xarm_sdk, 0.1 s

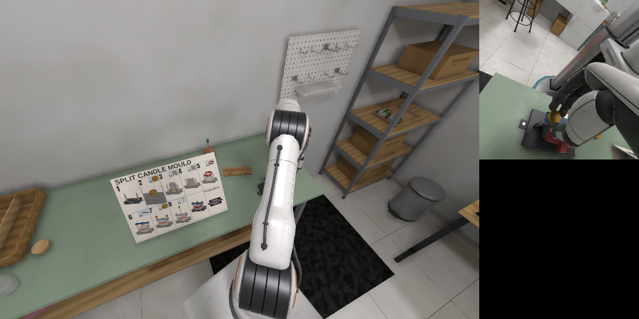R 375 -474 134, 0 0 -100, -91 41 0, 18, tips 14 41 176, 35 81 178, 8 80 177, -14 61 79, -31 59 72. Base. Head -36 45. Camera -1 118 842, 57 -42 -70, -59 -81 0
arm.set_servo_cartesian([374.8, -474.3, 134.5, 179.8, 0.1, -113.9])
arm.set_gripper_position(115)
arm.move_thumb(14.2, 40.6, 176.1)
arm.move_index(34.5, 80.8, 177.6)
arm.move_middle(7.7, 79.8, 177.4)
arm.move_ring(-14.1, 61.4, 79.3)
arm.move_little(-31.0, 59.2, 72.4)
base.move(0.0, 0.0, 0.0)
head.move(-36.1, 45.1)

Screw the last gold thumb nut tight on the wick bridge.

arm.set_servo_cartesian([374.0, -477.1, 135.1, 179.8, 0.0, -97.4])
arm.set_gripper_position(133)
arm.move_thumb(15.6, 40.5, 176.2)
arm.move_index(34.5, 83.8, 177.6)
arm.move_middle(7.7, 82.8, 177.4)
arm.move_ring(-14.3, 61.9, 78.9)
arm.move_little(-30.5, 59.1, 72.5)
base.move(-0.1, -0.1, 0.0)
